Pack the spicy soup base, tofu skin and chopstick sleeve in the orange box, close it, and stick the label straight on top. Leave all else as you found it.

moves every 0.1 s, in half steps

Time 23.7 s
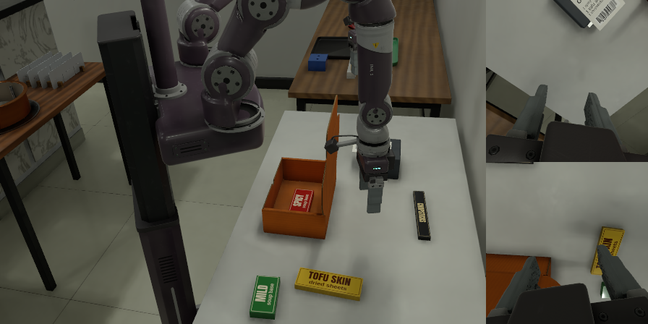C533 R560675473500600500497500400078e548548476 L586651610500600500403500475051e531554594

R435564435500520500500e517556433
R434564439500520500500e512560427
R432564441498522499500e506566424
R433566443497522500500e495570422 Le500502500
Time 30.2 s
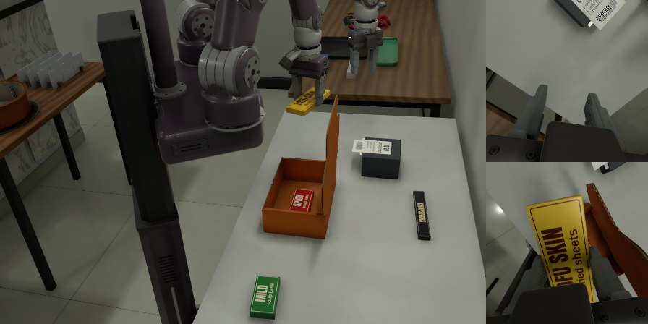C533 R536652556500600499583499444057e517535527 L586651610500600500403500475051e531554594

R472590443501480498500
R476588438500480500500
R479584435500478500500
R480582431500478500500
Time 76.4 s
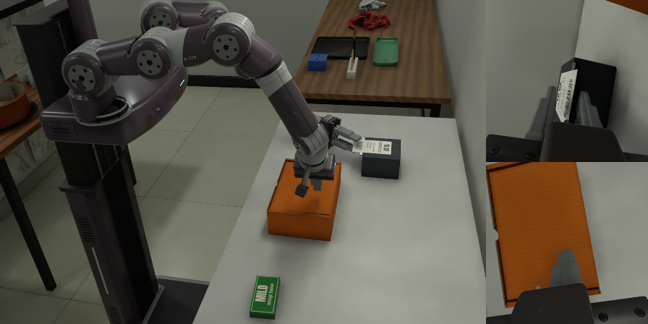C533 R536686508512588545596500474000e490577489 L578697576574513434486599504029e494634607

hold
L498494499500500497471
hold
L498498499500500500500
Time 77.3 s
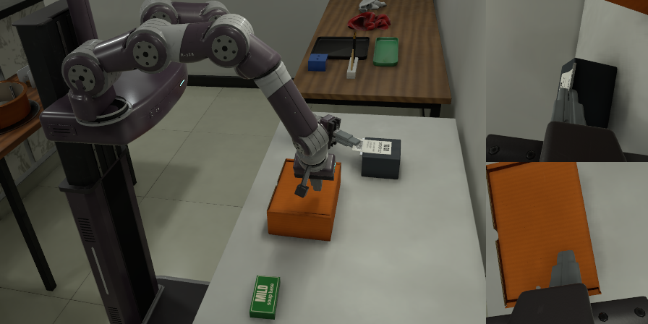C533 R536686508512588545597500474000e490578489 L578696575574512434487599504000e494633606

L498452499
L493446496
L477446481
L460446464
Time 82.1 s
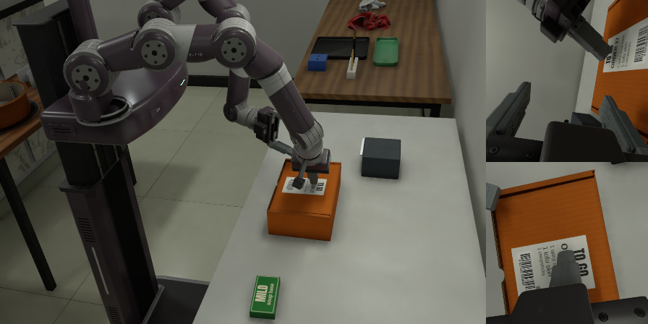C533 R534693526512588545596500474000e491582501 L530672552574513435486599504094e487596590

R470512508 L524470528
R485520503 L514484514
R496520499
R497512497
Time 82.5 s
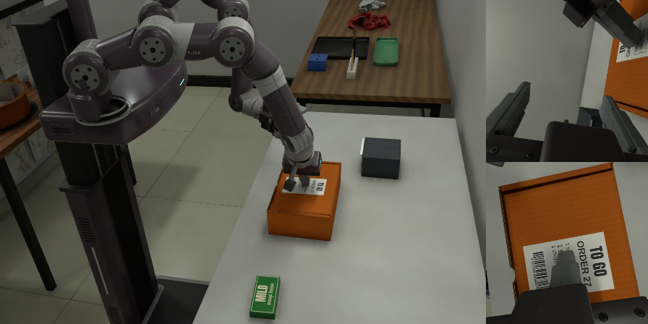C533 R531696527512588545597500474000e491583502 L533668556574513435486599504094e488592595

R497508497
R497496497
R493484499
R474480507
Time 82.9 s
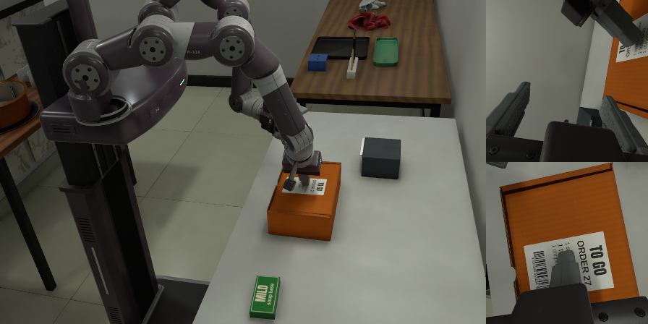C533 R530694527512588545597500474000e491582502 L533668556574513435486599503094e488593595

R450486513
R453500513
R470512508
R485520503
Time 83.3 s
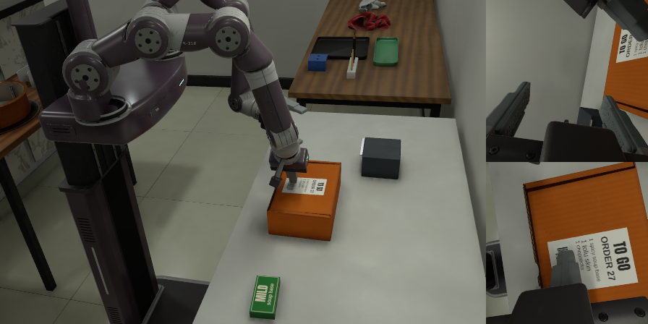C533 R522694530513588545596500474000e489579503 L533668556575513435486599503094e488593595

R494522500
R497514500
hold
hold
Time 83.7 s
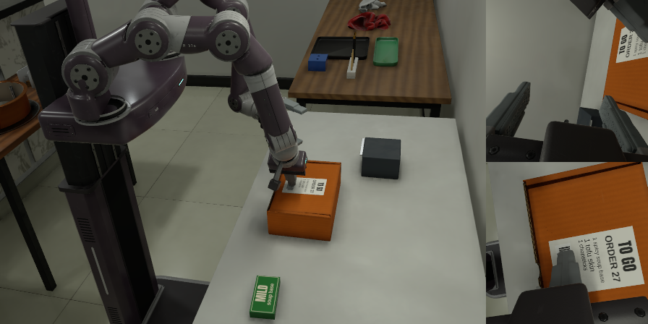C533 R521696530513588545597499474000e489580503 L533668556575513435486599503094e488593594

hold
hold
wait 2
L501500498
hold
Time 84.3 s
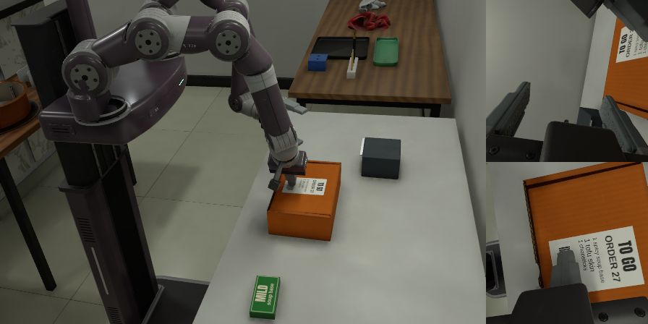C533 R521696530513588545597500474000e489580503 L533668556575513435486599503094e488593594

L500498500
hold
R498508499
R498494499
R497474495500502500521
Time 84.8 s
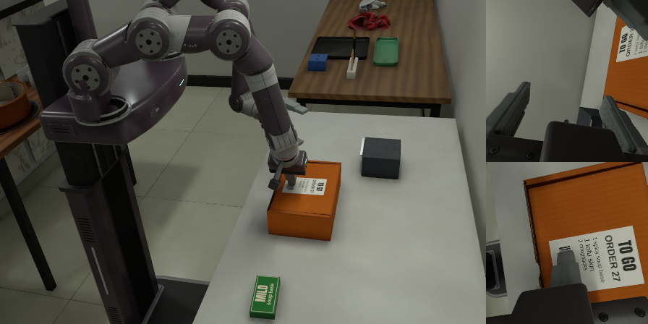C533 R521695530512588545596500474000e489580503 L533668556575513435486599503094e488593595

R495448475
R487436453500500500540
R483436436500498500540
R482442425500498500540
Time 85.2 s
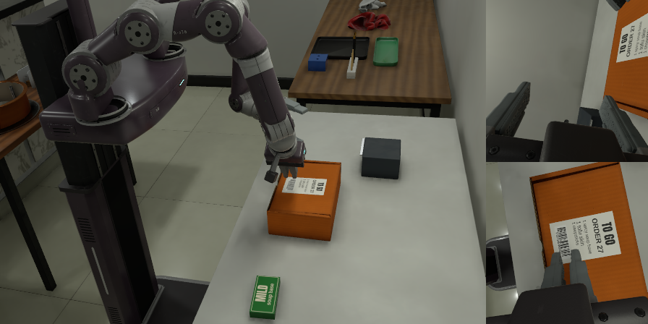C533 R519682519513588545596499474028e486568497 L533668556575513435486599503094e488593595

R482446422500500500540
R483448423499500502540
R485456440500500503540
R488470458502500501514
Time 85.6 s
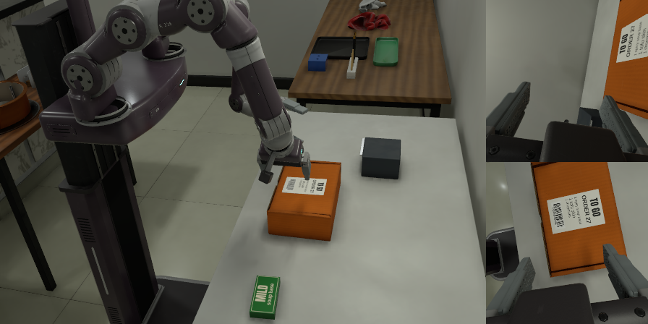C533 R516672504513588545596500473094e481559486 L533668556575513435486599504094e488593595

R492484478
hold
R498498499
hold
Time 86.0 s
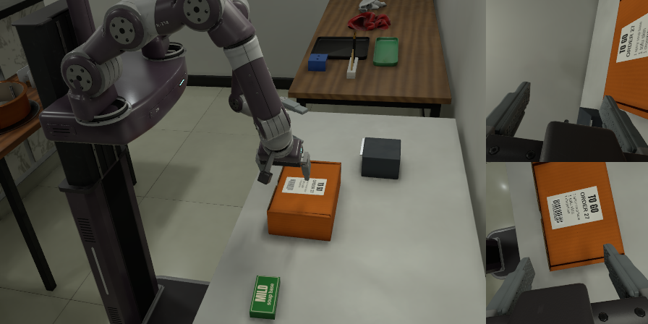C533 R516671503513588546596500473094e480557484 L533668556575513435486599503094e488593595

hold
hold
hold
hold
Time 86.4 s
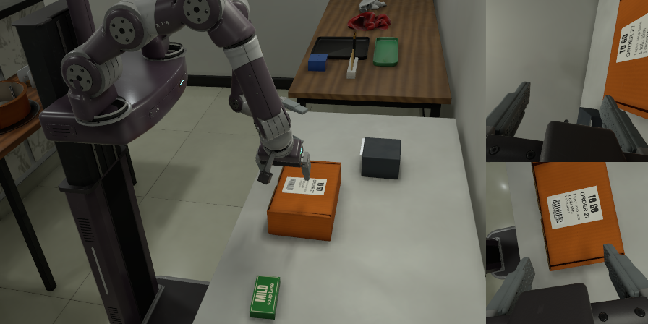C533 R516671503513588546596500473094e480557484 L533668556575513435486599504094e488593595

hold
hold
hold
hold
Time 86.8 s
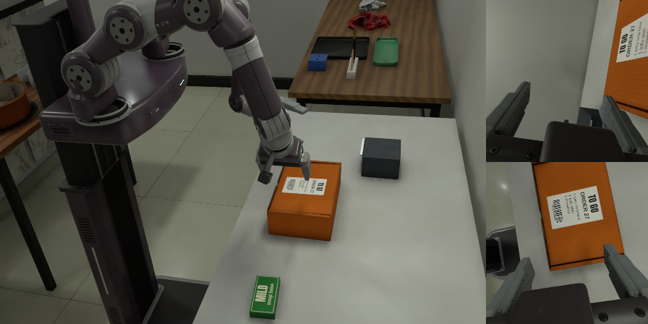C533 R516671503513588546596500473094e480557484 L533668556575513435486599504094e488593595

done
